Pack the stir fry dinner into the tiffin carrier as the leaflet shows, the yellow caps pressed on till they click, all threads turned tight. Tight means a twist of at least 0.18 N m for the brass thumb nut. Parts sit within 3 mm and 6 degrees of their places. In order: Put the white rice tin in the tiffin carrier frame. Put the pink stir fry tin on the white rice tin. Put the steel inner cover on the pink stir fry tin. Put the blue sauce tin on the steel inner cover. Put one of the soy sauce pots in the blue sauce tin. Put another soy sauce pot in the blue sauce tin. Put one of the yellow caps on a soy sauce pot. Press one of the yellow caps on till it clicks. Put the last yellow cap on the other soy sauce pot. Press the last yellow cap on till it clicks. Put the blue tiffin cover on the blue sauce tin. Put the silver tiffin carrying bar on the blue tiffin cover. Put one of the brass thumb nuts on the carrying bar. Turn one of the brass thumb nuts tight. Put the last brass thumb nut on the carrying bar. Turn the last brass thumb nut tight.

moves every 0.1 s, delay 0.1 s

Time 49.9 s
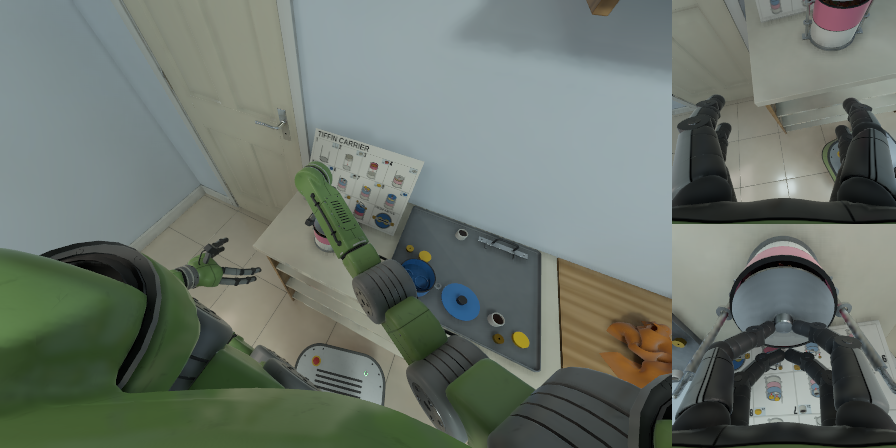C556 R499660366518595525420500560017t518484646i518517646m482508644r482494643e524607283 L426657324539568562577512438126t518574647i518426647m482426647r482574647e467626247

R501504498
R501504498
R500505498502500499500
R500505498503500498500
R500504497504500497500
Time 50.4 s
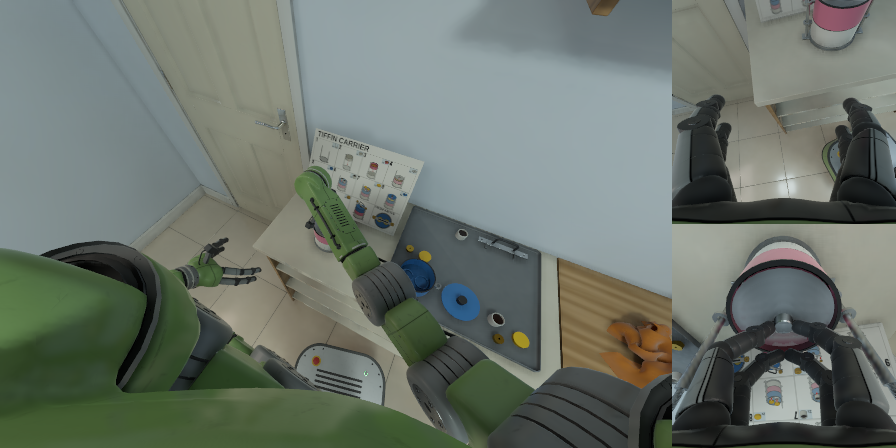C556 R498662366519595526420500560017t518484646i518517646m482508644r482494643e524608283 L426657324539568562577512438126t518574647i518426647m482426647r482574647e467626247

R499502497505500497500
R499503497504500497500
R500503498503500498500
R501501499502500499500
hold
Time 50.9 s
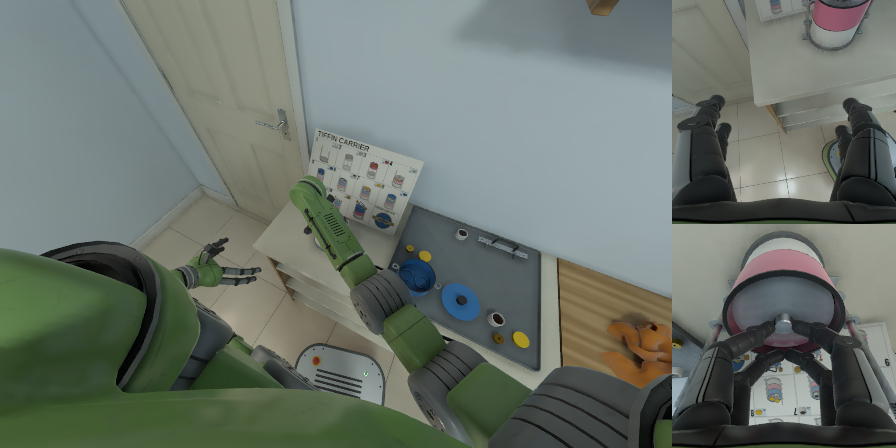C556 R498664366524592533420500560017t518484646i518517646m482508644r482494643e523611279 L426657324539568562577512438126t518574647i518426647m482426647r482574647e467626247

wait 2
Rt500505498i500492497m500499499
Rt500502500i500497500m500499500r500501500
Rt500499500i500501500m500501500r500499500
Rt500499500i500501500m500501500r500498500
Rt500498500i500502500m500502500r500498500
Rt500497500i500502500m500503500r500497500
Rt500494500i500506500m500509501r500492501
Rt500493500m500511502r500488502
Rt500493500m500510502r500489502
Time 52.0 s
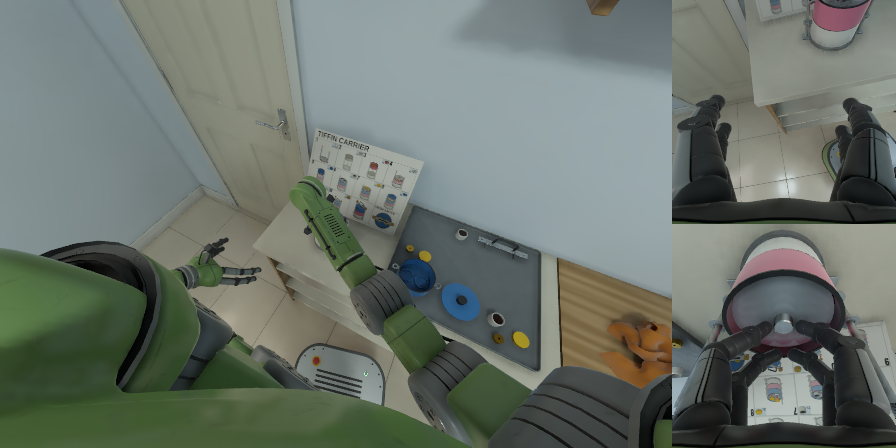C556 R498664366524592533420500560027t518479646i518521646m482514644r482488644e523611279 L426657324539568562577512438126t518574647i518426647m482426647r482574647e467626247

Ri500503501m500507502r500492502
R500497499t501497500r500495501
R500486499t501500501i500500501m500503501r500497501
R501473499t500504499i500494498m500495498r500505499
R501461499t500512496i500483494m500484494r500516495
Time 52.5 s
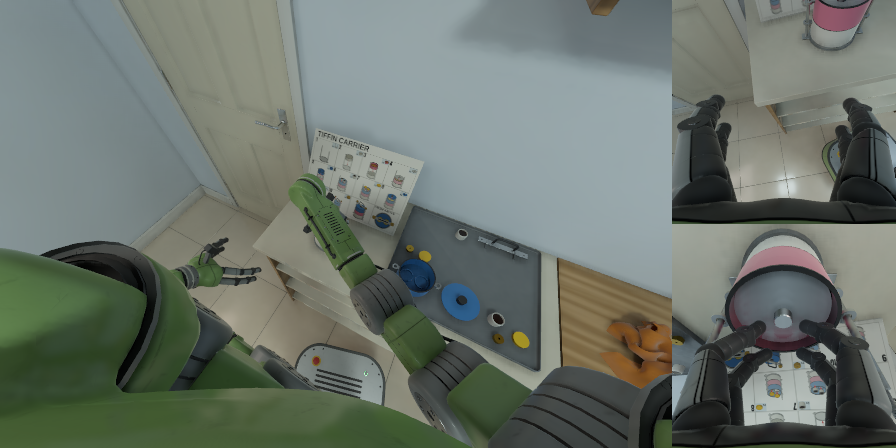C556 R498660366524591533420499560035t519473647i518524647m482523647r482477646e523610279 L426657324539568562577512438126t518574647i518426647m482426647r482574647e467626247

R501455499t500502500i500498500m500499500r500501500
R501456499i500505502m500507502r500493502
R501462499i500509503
R501472499
R501481499
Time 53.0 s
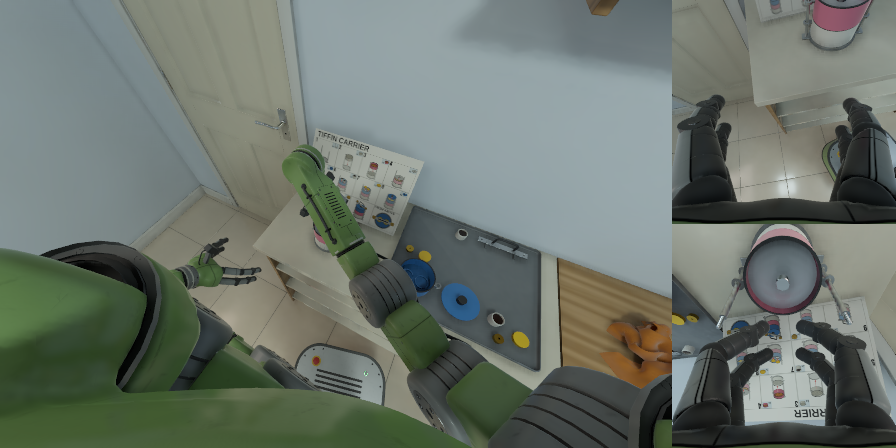C556 R498638366524591533420499560030t519477647i518523647m482523646r482477647e522601281 L426657324539568562577512438126t518574647i518426647m482426647r482574647e467626247

R501490499
hold
hold
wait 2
R507491507500502502500t500494500i500506500m500506500r500494500
R515484515499504506500t500489500i500512500m500511500r500489500
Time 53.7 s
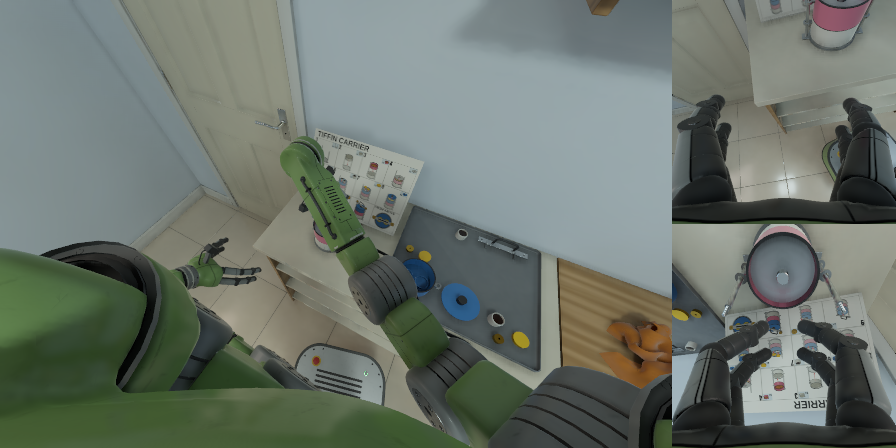C556 R498636366524592532420499560031t519476647i518523647m482524646r482476647e522599283 L426657324539568562577512438126t518574647i518426647m482426647r482574647e467626247

R529487522499505514500t500485500i500516500m500516500r500484500
R542495524500507521500t500483500i500518500m500518500r500482500e534504512 Le500499500
R549505514503508522500t500483500i500518500m500518500r500482500e522505506 Le499503500
R551513499506509519500t500482500i500518500m500518500r500482500
R547520485506509513500t500483500i500518500m500518500r500482500
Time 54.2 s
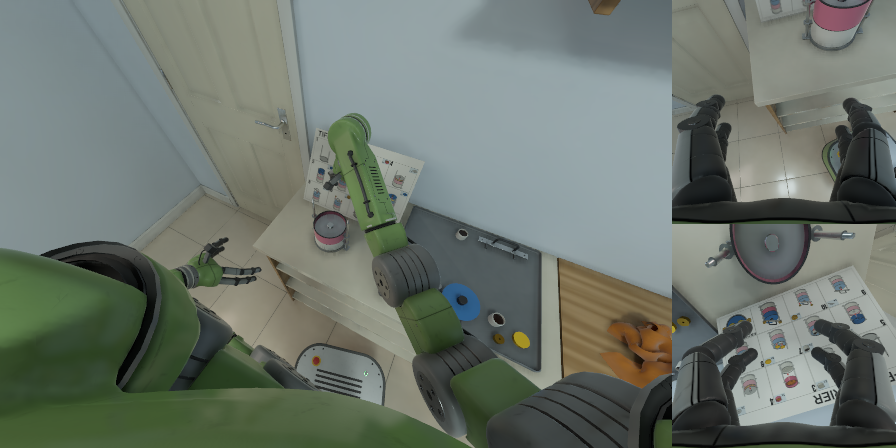C556 R514632376502595531430479569074t519455647i518544647m482545647r482456647e535598286 L426657324539568562577512438126t518574647i518426647m482426647r482574647e467626246

R542525477503509506500t500484500i500518500m500518500r500482500
R538527472499509501500t500486500i500515500m500515500r500485500
R535527469496508498500t500492500i500509499r500491499
R534526467492507497500t500496499
R533525464489507497500t500499500
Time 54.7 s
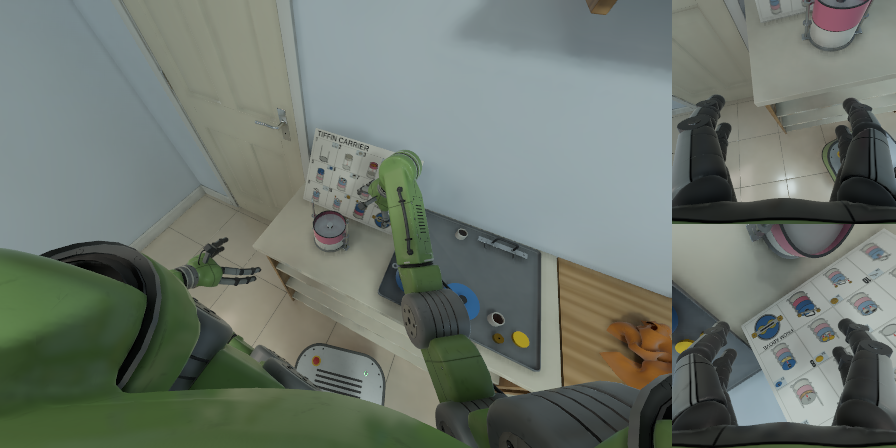C556 R536645365497594535445470578124t519430647i518570647m482570647r482430647e547611270 L425657324539568562577512438126t518574647i518426647m482426647r482574647e467627247

R532523461488507497500
R531521459488507498500
R530519459488506500500
R528519458488505500500
R527518457489505501500
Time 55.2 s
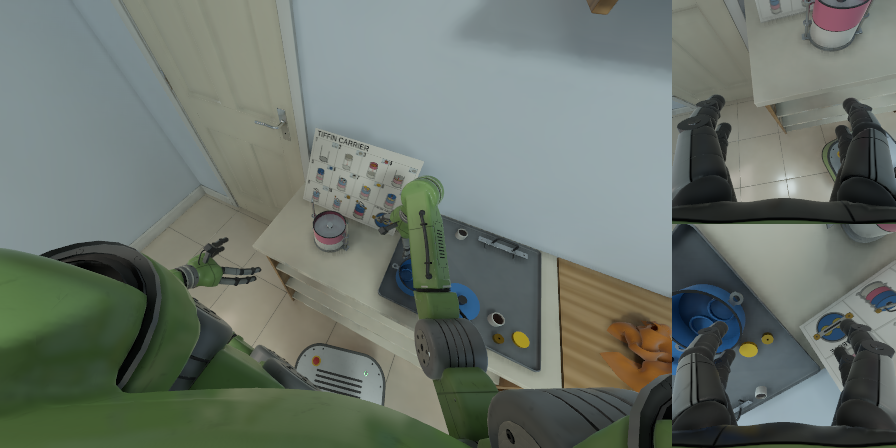C556 R555659341502599513456489589125t519429647i518571646m482571647r482429647e553614256 L425657324539568562577512438126t518574647i518426647m482426647r482574647e467627247

R526517457491505501500
R523514462493504501500
R518511469495503501500
R512507478497502501500
R507504486
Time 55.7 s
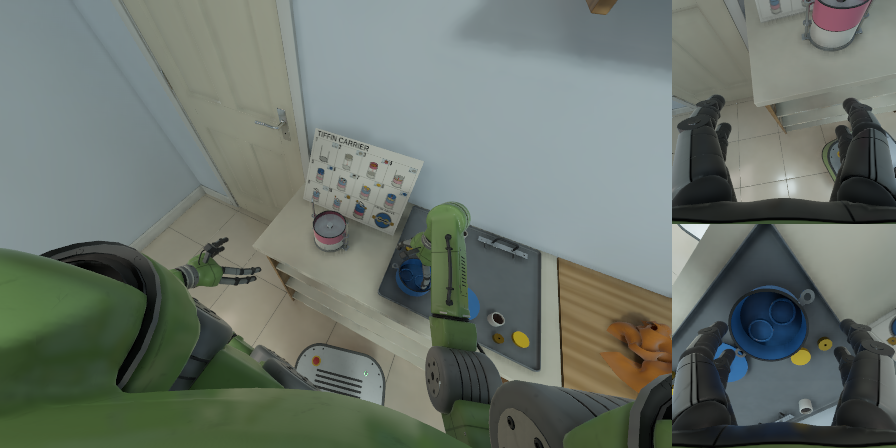C555 R567666322500600501463499593125t519429647i518571646m482571647r482429647e554615245 L425657324539568562577513438126t518574647i518426647m482426647r482574647e467627247

R503502493
R501501498
hold
hold
hold
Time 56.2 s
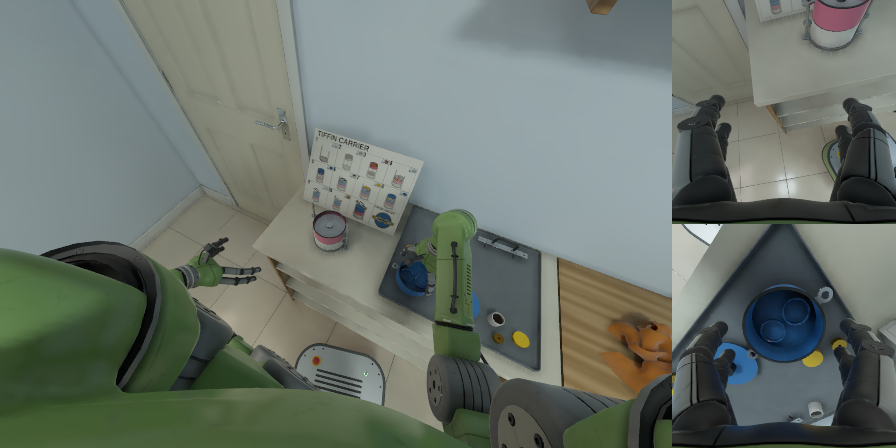C556 R568667319500600501463499593125t519429647i518571646m482571647r482429647e554615244 L425657324539568562577513438126t518574647i518426647m482426647r482574647e467627247

hold
hold
R500500499
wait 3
R501509500499502500500
R502519501499504500500
R501522501
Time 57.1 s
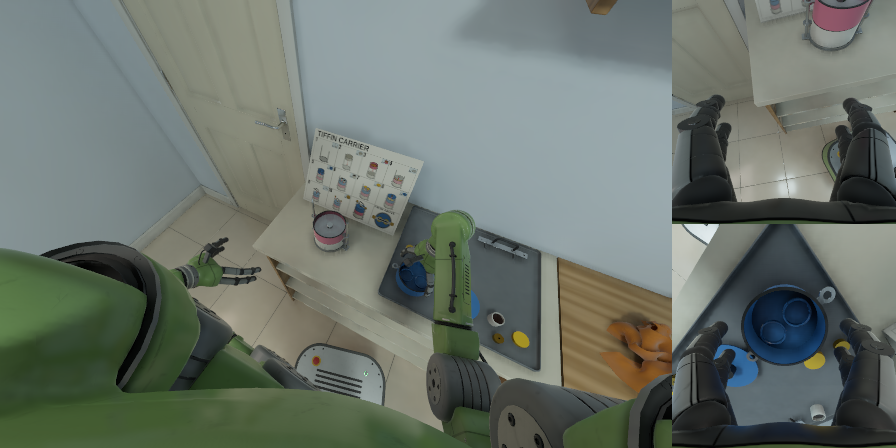C555 R568671320500600499466501594125t519429647i518571646m482571647r482429647e554617245 L425657324539568562577513438126t518574647i518426647m482426647r482574647e467627247

R500520499
R500516499
R500511499
R500509499
R500508499
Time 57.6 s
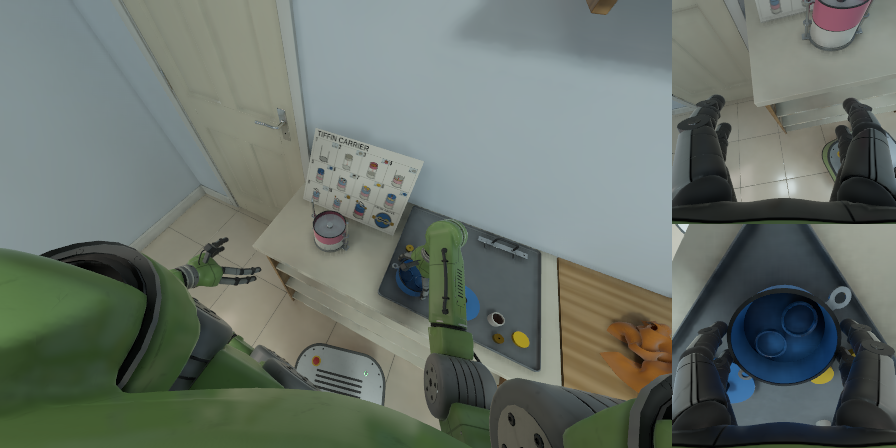C556 R568680320500600499466501594125t519429647i518571646m482571647r482429647e554620244 L425657324539568562577513438126t518574647i518426647m482426647r482574647e467627247

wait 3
Rt500503500i500497500m500498500r500503500
Rt500505500i500495500m500496500r500505500
R500500499i500495500m500496500r500505500
Rt500503500i500495500m500496500r500505500
Rt500502500i500495500m500496500r500505500
Rt500502500i500499500m500496500r500501500
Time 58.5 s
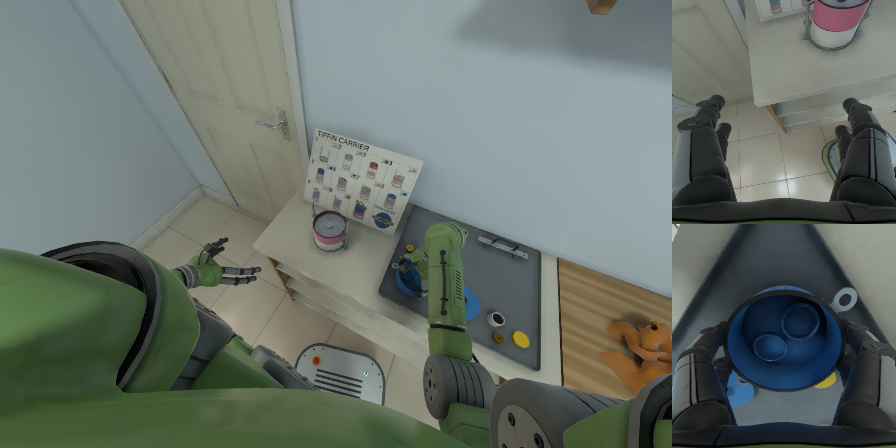C556 R568681319500600499466501594114t519435647i518564646m482566647r482435647e554621244 L425657324539568562577513438126t518574647i518426647m482426647r482574647e467627247

Rt500503499m500501499r500499500
Rt500503501i500491502m500493502r500509502
Rt500513502i500475502m500478503r500525502
Rt500523503i500461501m500462502r500538501
Rt500525502i500459500m500460501r500540500
Rr500540500
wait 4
R500487500
R500474501
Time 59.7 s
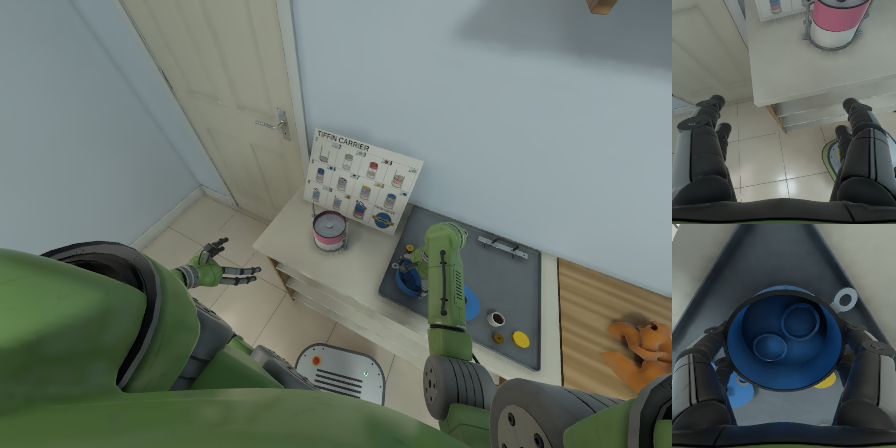C556 R568681319500600499466501594109t519438647i518562647m482563647r482438647e554621244 L425657324539568562577513438126t518574647i518426647m482426647r482574647e467627247

R496470505
R492473511500499500500
R486478521
R481483529500498500500
R477484535500497500500
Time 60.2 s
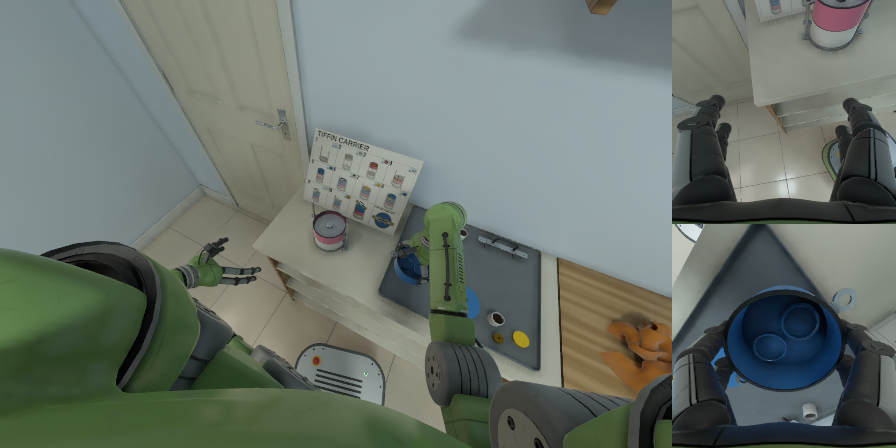C555 R564667327500600500465500594109t519438647i518562647m482563647r482438647e554615250 L425657324539568562577513438126t518574647i518426647m482426647r482574647e467627247

R474483539500497501500
R471481540500496501500
R469480539501496500500
R468479537501496500500
R468479535501496500500
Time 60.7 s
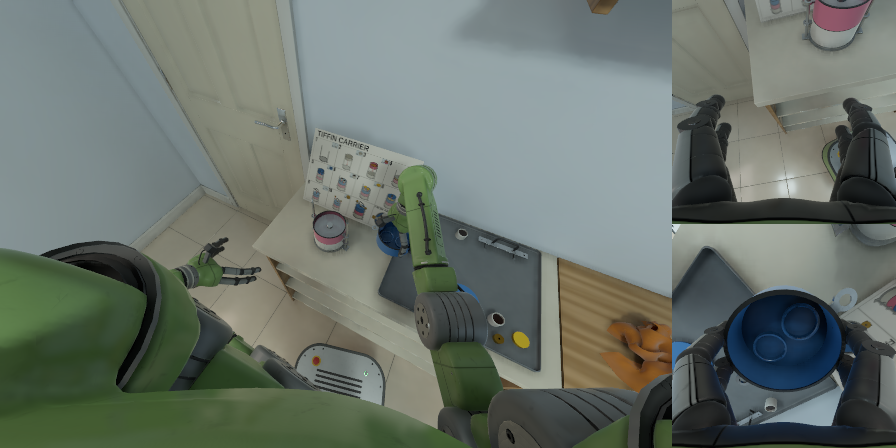C556 R547657350501600498458502591109t519438647i518562647m482563647r482438647e550604274 L425657324539568562577513438126t518574647i518426647m482426647r482574647e467627247

R467478533501496501500
R465477532501496501500e485482533 Le500499500
R464475529502495500500
R463474526502495500500
R461472521501495501500
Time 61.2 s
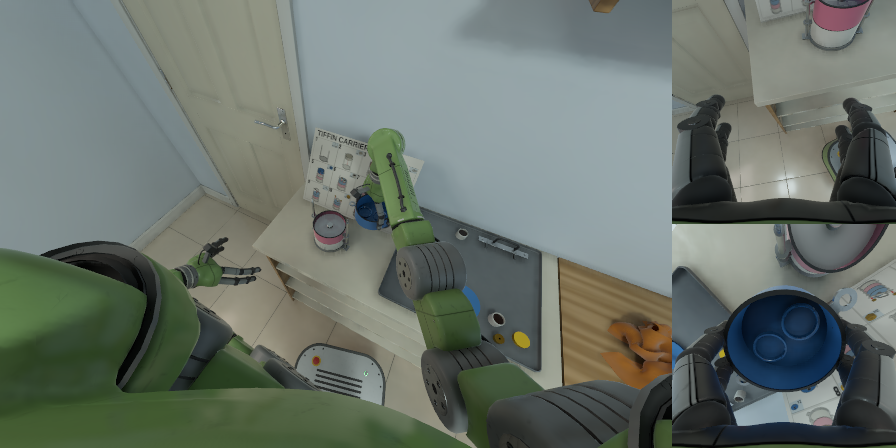C556 R528645366501600499451501587109t519438647i518562647m482563647r482438647e541592292 L425657324539568562577513438126t518574647i518426647m482426647r482574647e467626247

R460471516501494501500
R464473509501495500500e481482515 Le500499500
R470477504501496500500e484488509
R478483500501497501500e488490505
R486487499501497501500e493492502
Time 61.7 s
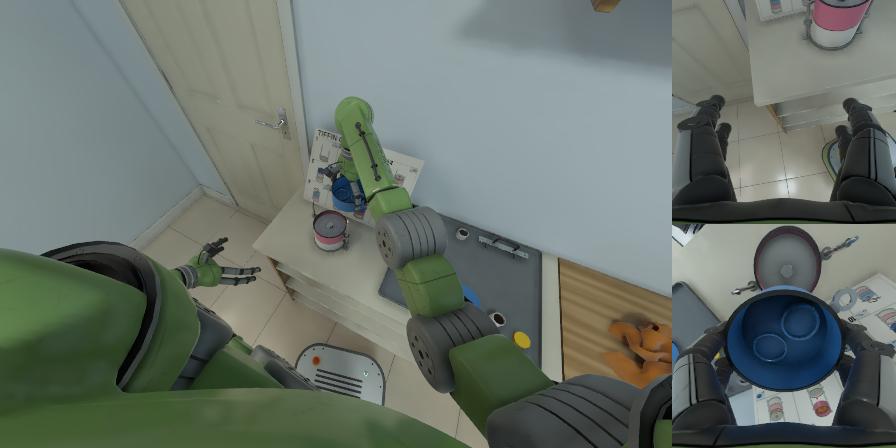C556 R510632372501600499444501583108t519438647i518562647m482563647r482438647e532582299 L426657324539568562577512438126t518574647i518426647m482426647r482574647e468626246

R494493498e496496501
Re499498501
hold
hold
hold
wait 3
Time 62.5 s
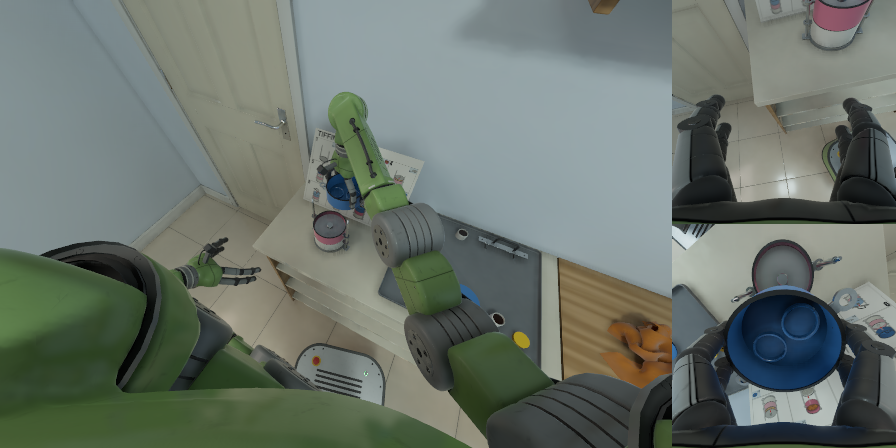C556 R508631372500600500442500582108t519438647i518562647m482563647r482438647e531581299 L426657324539568562577512438126t518574647i518426647m482426647r482574647e467626247

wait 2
R493499492500508500500
R484500485500516500500t498524501i501460499m501461500r501539499e493503491
R480500483500519500500i501460499m501461500r501539499e491507490
R481500483500519500500t499524502i501460500m501461501r501539500e491504491
R483502485500518500500i501460499m501460500r501539500e492502492
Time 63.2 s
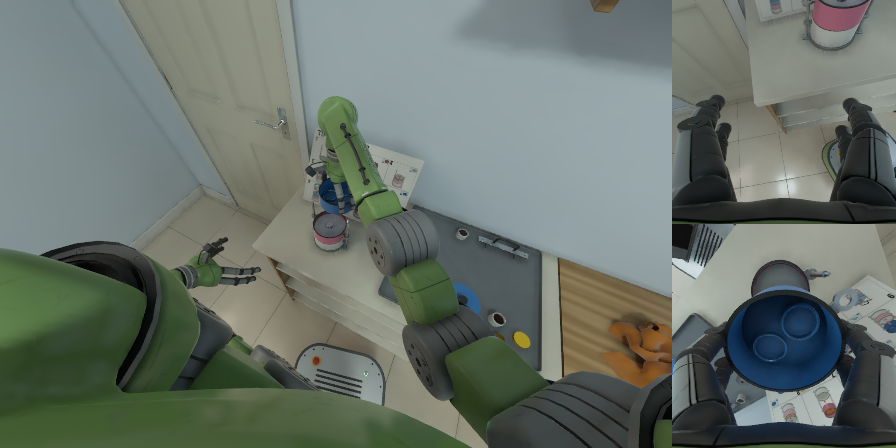C556 R501631366500600500466500594108t519438647i518562647m482563647r482438647e528583295 L426657324539568562577512438126t518574647i518426647m482426647r482574647e467626247

R486506488500516500500i501460499m501460500r501539500
R491515492500510500500i501460500m501461501r501539500
R496522495i501460500m501461501r501539500
R499523497i501460500m501461501r501539500
R501520498i501460499m501461500r501539500
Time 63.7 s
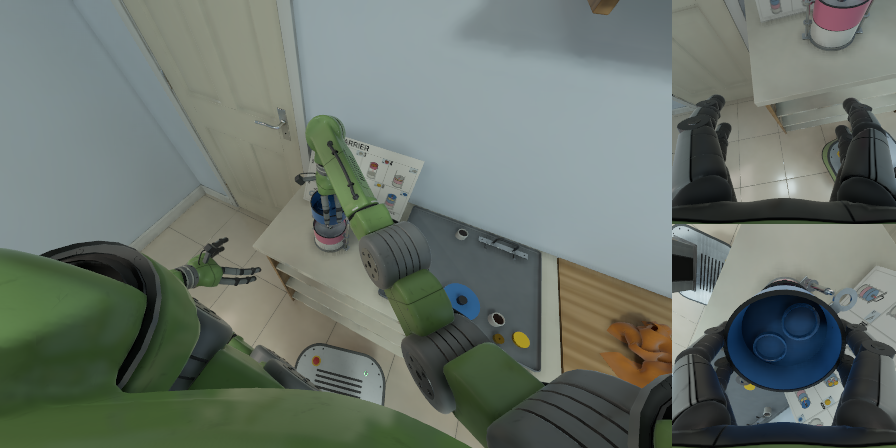C556 R496639362501600500481500598109t519438647i518562647m482563647r482438647e526586292 L426657324539568562577512438126t518574647i518426647m482426647r482574647e467626247

R501516498i501460499m501460500r501539500
R501511499i501460500m501461501r501539500
R500510498i501460500m501461501r501539500
R501510498i501460499m501461500r501539500
R501510499i501460499m501461500r501539500
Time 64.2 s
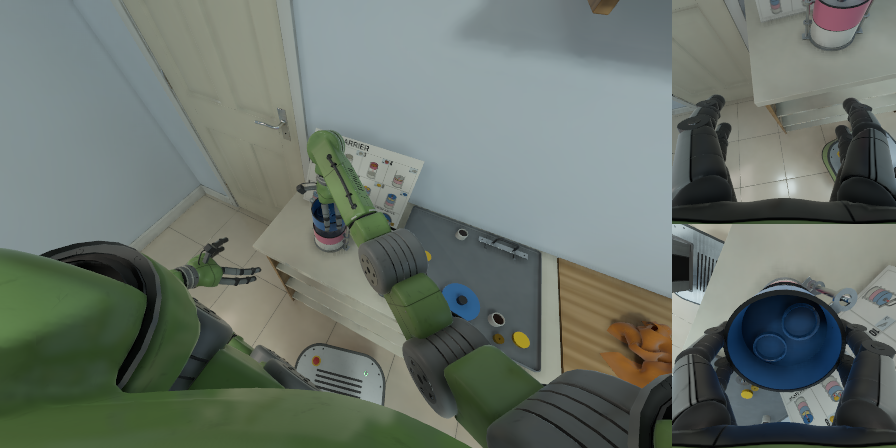C556 R496648362501600500481500598109t519438647i518562647m482563647r482438647e526592292 L426657324539568562577512438126t518574647i518426647m482426647r482574647e467626247

R501510499i501460500m501461501r501539500
R500512499i501460500m501461501r501539500
R501514498i501460500m501460501r501539500
R501512498t499525502i501460499m501461500r501539500
R501509499i501460500m501460501r501539500
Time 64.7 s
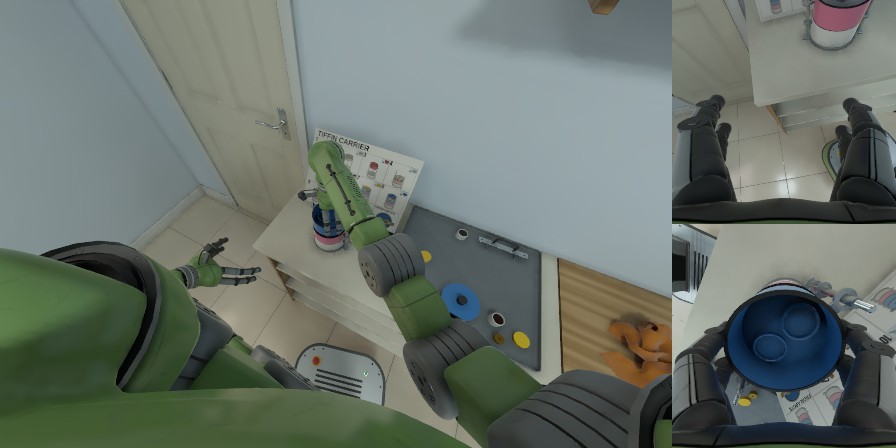C556 R496655362501600500480500598109t519438647i518562647m482563647r482438647e526596291 L426657324539568562577512438126t518574647i518426647m482426647r482574647e467626247

R501507499i501460499m501460500r501539500
R501506498i501460499m501460500r501539500
Ri501460499m501460500r501539500
Ri501460500m501461501r501539500
Ri501460500m501461501r501539500
Ri501459499m501460500r501539500
Ri501460500m501460501r501539500
R501500499i501460500m501460501r501539500
Ri501460500m501460501r501539500
Ri501460499m501460500r501539500
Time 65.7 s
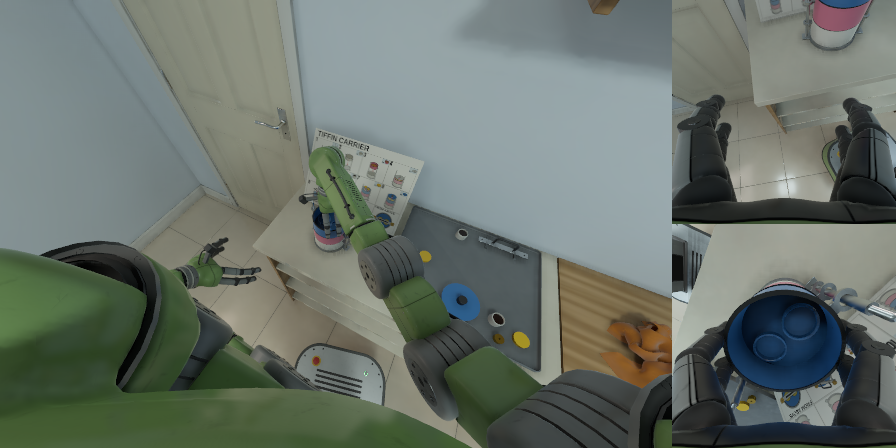C556 R496658362500600500480500598109t519438647i518562647m482563647r482438647e526597292 L426657324539568562577512438126t518574647i518426647m482426647r482574647e467626247

Rt499519502i501469501m501470502r501529501
Rt500506501i500490502m500490502r500510502
Rt500499500i500501500m500501500r500499500
Rt500499500i500501500m500501500r500499500
Rt500499500i500501500m500501500r500499500
Rt500498500i500502500m500502500r500498500
Rt500494500i500505500m500505500r500494500
Rt500493500i500506500m500506500r500494500
Rt500496500i500504500m500503500
R500499498
R500497498m500499500
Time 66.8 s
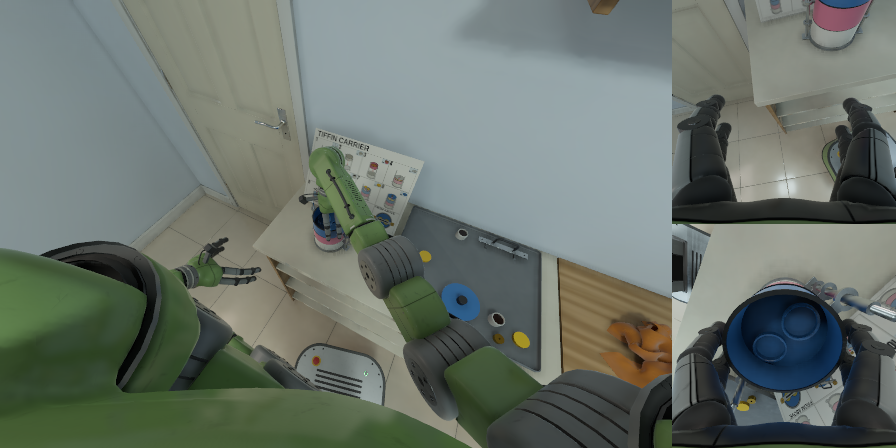C556 R496658362501600500480500598126t519428647i518571646m482572647r482429646e526597291 L426657324539568562577512438126t518574647i518426647m482426647r482574647e467626247

R501488499
R501478499t500504500i500496500m500498500r500503500
R501468499t500509500i500491500m500492500r500509500e499487503
R501464498t500511500i500487500m500488500r500512500 Le499503500
R501465499t500509500i500488500m500489500r500512500
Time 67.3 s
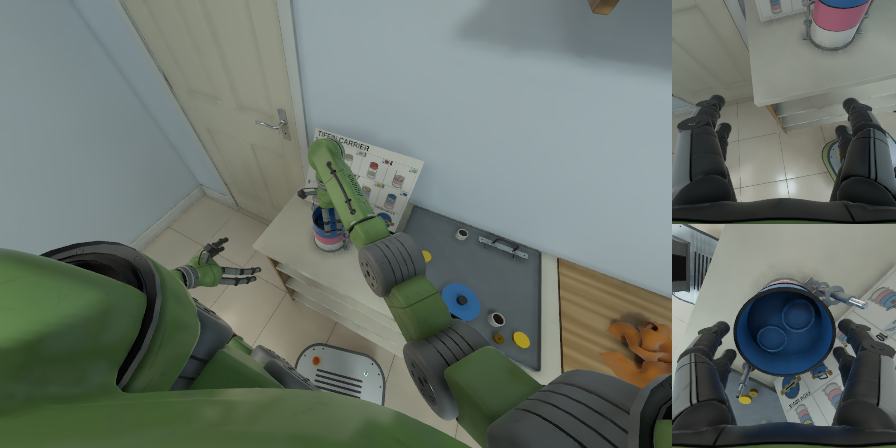C556 R496650362500600500480500598118t519433647i518567646m482568647r482433647e526594291 L426657324539568562577512438126t518574647i518426647m482426647r482574647e467626247

R501470499t500507500i500488500m500489500r500512500
R501478499t500505500i500487500m500489500r500512500
R501485499t500505500i500487500m500489500r500512500
R501492499t500506500i500488500m500489500r500512500
Rt500508500i500488500m500489500r500512500
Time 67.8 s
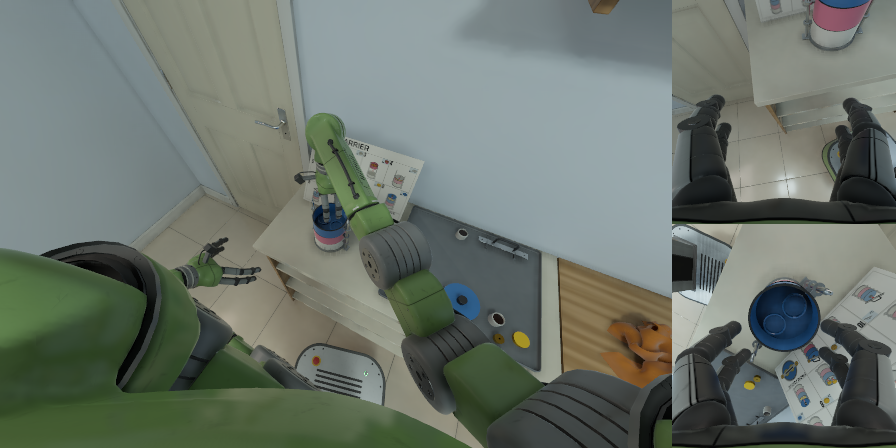C556 R496635362501600500480500598083t519446647i518545646m482548647r482454647e526585292 L426657324539568562577512438126t518574647i518426647m482426647r482574647e467626247

Rt500509500i500490500m500489500r500511500
Rt500509500i500495500m500490500r500505500
Rt500509500i500496500m500495500r500504500
Rt500510500i500498500m500496500
Rt500503499i500493499m500493498r500507499
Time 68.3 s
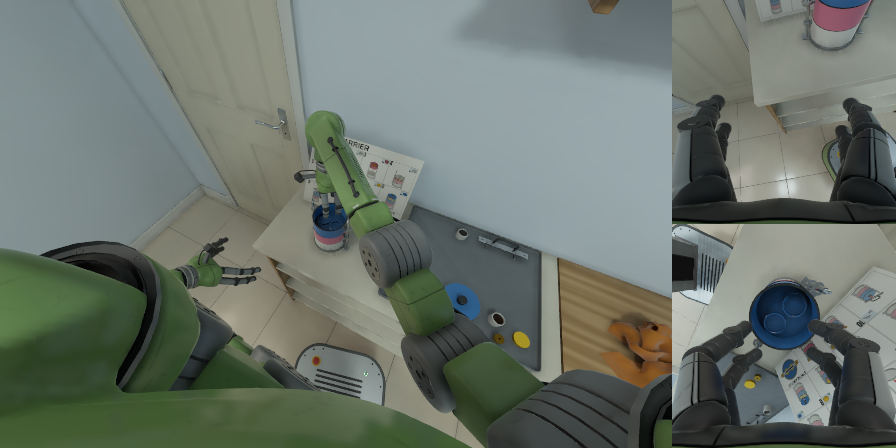C556 R496635362501600500480500598060t519459647i518535646m482535647r482465647e526585292 L426657324539568562577512438126t518574647i518426647m482426647r482574647e467626247

Rt500513497i500478495m500477494r500523495
R502498499t500501500i500499500m500499500r500501500
R510491501500499500500t500501501i500507502m500507502r500494502
R522485504500498500500i500512502r500488502
R537487507500497500500
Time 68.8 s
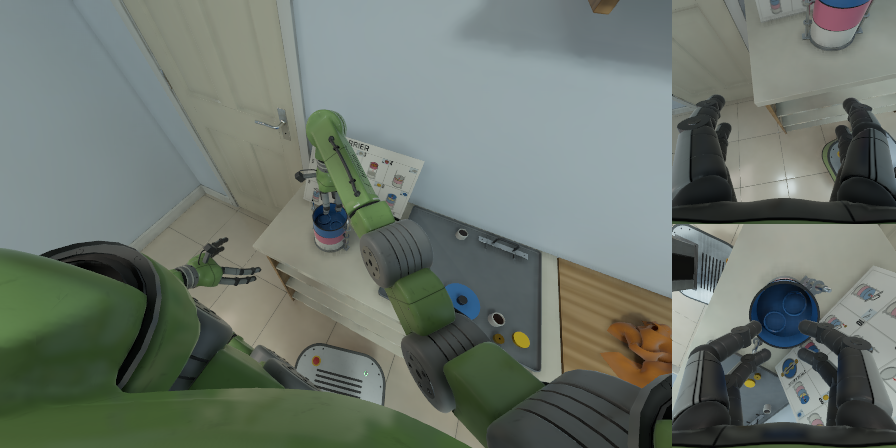C556 R497634363501600500480500598044t519467646i518527646m482527646r482473646e527584292 L426657324539568562577512438126t518574647i518426647m482426647r482574647e467626247

R549493508500495500500i500502500m500502500
R555497505500494500500
R556498502500494500500e526507499
R555499498500495500500e525510498 Le499501500
R555501495500495500500
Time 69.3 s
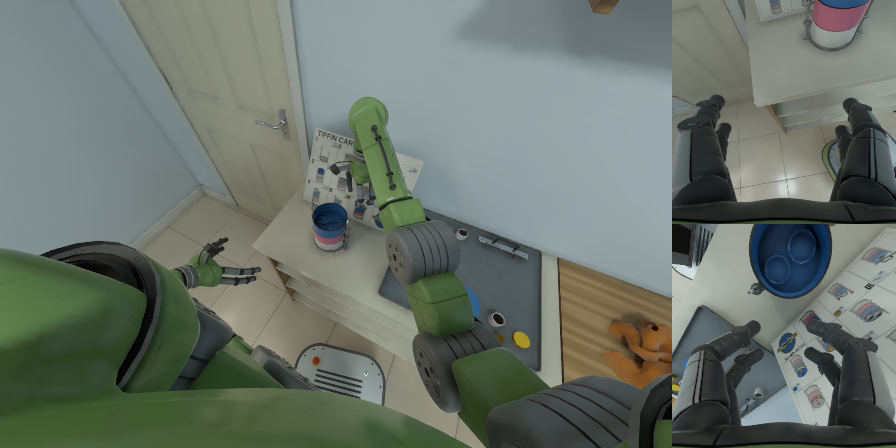C556 R522630366500600500471500596050t519467647i518533647m482533647r482467646e538585292 L426656324539568562577512438126t518574647i518426647m482426647r482574647e467626247

R554504491499494499500
R553507487499494499500
R552511484500495500500
R550514481500495500500
R548517478500495499500
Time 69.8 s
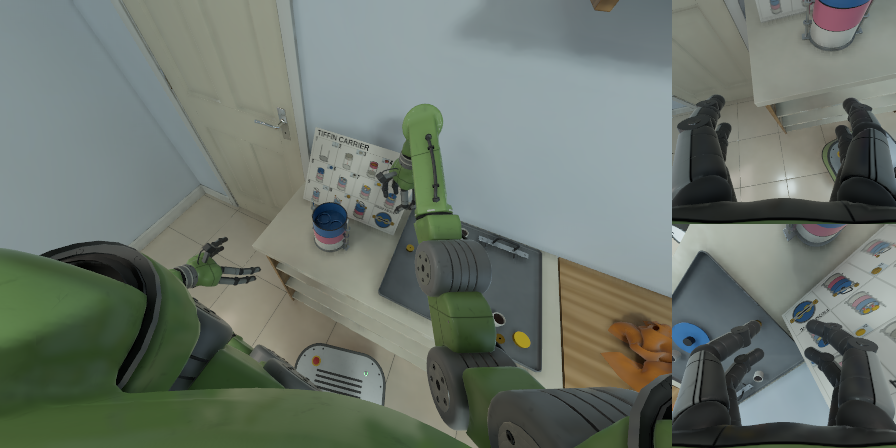C556 R554634360499600500461500592050t519467647i518533647m482533647r482467646e554593285 L425656324539568562577512438126t518574647i518426647m482426647r482574647e467626247

R546518476500495499500
R544519473499495500500
R543519471499496500500
R542518469500496499500
R541518467500496499500
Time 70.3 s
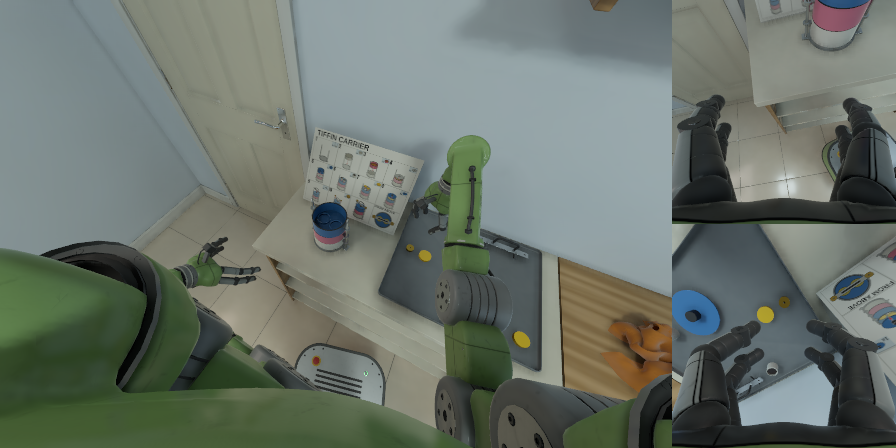C556 R576643348499600500453500588050t519467647i518533647m482533647r482467646e561601275 L425656324539568562577512438126t518574647i518426647m482426647r482574647e467626247

R539518465499495499500
R538517465499495500500
R537516463500496500500
R536516462500496499500
R534516460499496499500
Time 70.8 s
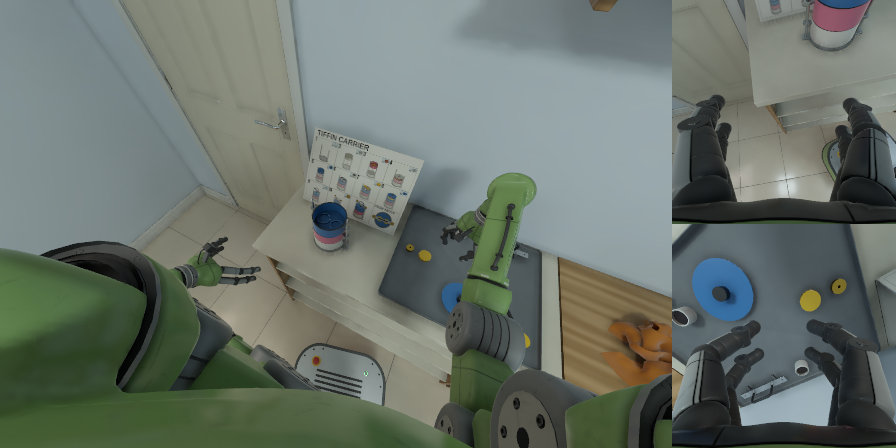C556 R598653330499600501446499584050t519467647i518533647m482533647r482467646e566610262 L425656324539568562577513438126t518574647i518426647m482426647r482574647e467626247

R533516459499497500500
R533515458499497500500
R532515458499496499500
R530514457500496499500
R528513458500497499500
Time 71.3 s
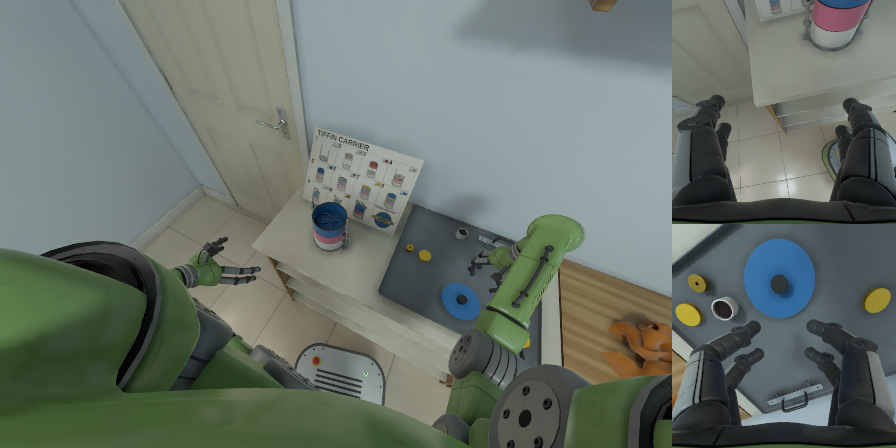C556 R616661308499600500440500580050t519467647i518533647m482533647r482467646e568617251 L425656324539568562577513438126t518574647i518426647m482426647r482574647e467626247

R525511462499497499500
R520509469
R514506478500499499500
R508504486500499500500
R503501493
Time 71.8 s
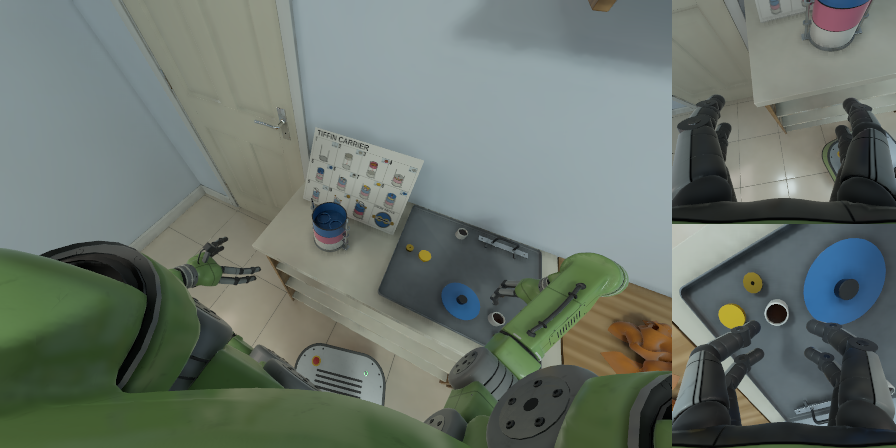C555 R629668289500600501436499577050t519467647i518533647m482533647r482467646e568622245 L425656324539568562577513438126t518574647i518426647m482426647r482574647e467626247

R500500497
hold
hold
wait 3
R499500501
hold
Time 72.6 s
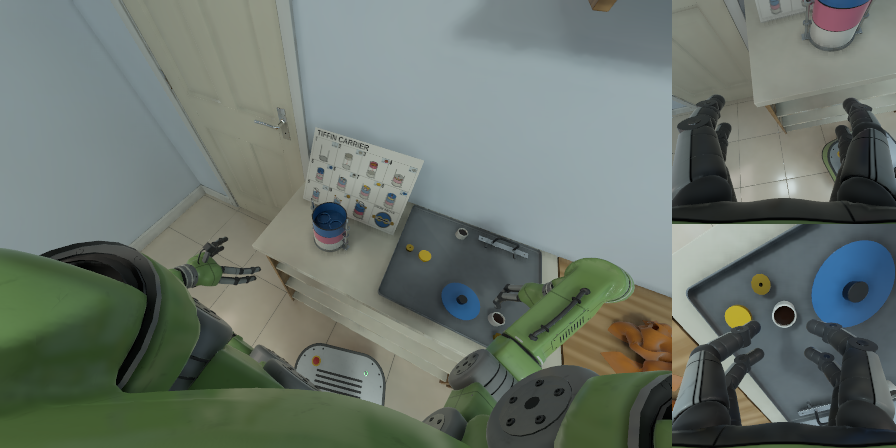C556 R629668288500600500436500576050t519467647i518533647m482533647r482467646e568622244 L425656324539568562577513438126t518574647i518426647m482426647r482574647e467626247

hold
hold
R501512501500500499500 Le501494500
R502524503
R502526502
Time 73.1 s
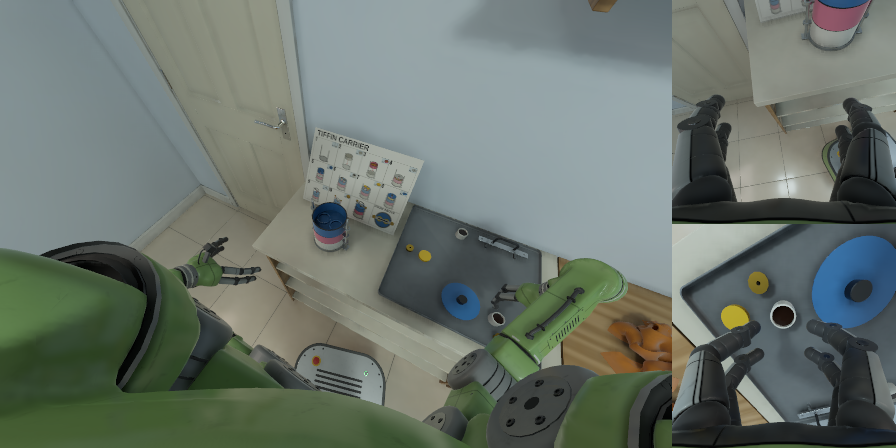C555 R630673289500600500436500576050t519467647i518533647m482533647r482467646e568625245 L425656324539568562577512438126t518574647i518426647m482426647r482574647e467625247

R501522501
R500517500
R499511500
R499505499
hold
